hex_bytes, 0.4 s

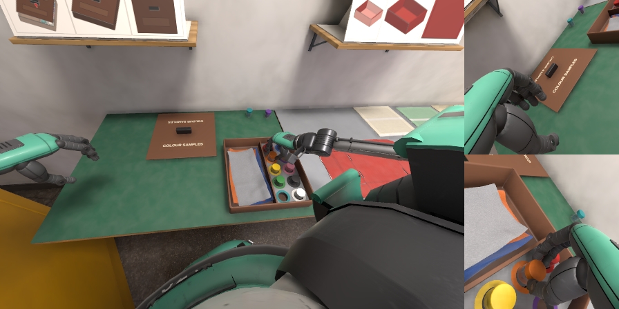R 195 496 389, -4 99 12, -57 -12 81, 25, tips 16 26 125, 24 66 126, 7 66 125, -10 43 56, -22 42 50. L -348 331 200, 11 97 21, -44 24 -87, 50, tips 15 -14 124, 21 -79 126, 4 -79 125, -13 -79 122, -28 -82 109. Base. Head -30 48. Camera 558, 4 80 61, 100 -5 0

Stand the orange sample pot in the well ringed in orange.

8017F9849800800800E5180080080080080080080080080080080080080080080080080080080080080079A800800800800800800800800800800800800800800800800800800800800
